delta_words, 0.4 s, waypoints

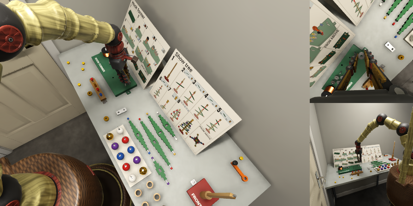R -142 767 538, 8 100 -3, -30 -1 -95, 21. Base. Camera 877, 1 89 46, 100 -1 0

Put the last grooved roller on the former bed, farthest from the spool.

R left 52 down 27 away 106 ccw 8 close 21 B500500500
